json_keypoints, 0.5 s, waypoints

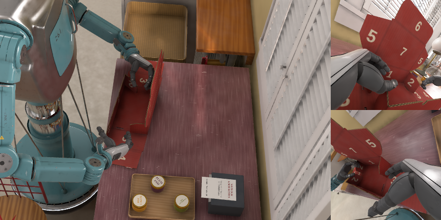R 322 -183 849, -33 91 -26, 87 19 -45, 93, tips 15 -8 124, 21 100 125, 4 99 126. L 382 52 839, -2 -97 -26, -98 7 -17, 29, tips 22 -28 124, 21 -72 125, 5 -73 126. Base. Camera 513 -1057 2224, -1 59 -81, 99 11 6
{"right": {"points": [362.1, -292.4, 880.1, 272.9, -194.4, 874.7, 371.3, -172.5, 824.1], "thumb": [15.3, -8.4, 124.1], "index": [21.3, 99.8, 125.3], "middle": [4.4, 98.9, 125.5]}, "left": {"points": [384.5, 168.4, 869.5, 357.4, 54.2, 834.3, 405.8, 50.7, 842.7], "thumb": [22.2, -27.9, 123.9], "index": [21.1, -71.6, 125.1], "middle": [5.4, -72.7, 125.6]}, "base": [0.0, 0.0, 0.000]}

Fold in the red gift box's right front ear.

{"right": {"points": [277.2, -315.4, 865.0, 199.1, -213.5, 857.1, 278.0, -198.6, 811.2], "thumb": [15.5, 3.1, 124.2], "index": [21.3, 89.9, 125.4], "middle": [4.4, 90.1, 125.4]}, "left": {"points": [381.8, 168.7, 861.4, 351.4, 54.7, 826.6, 404.9, 50.7, 835.2], "thumb": [15.4, -23.0, 124.4], "middle": [4.2, -71.5, 125.5]}}
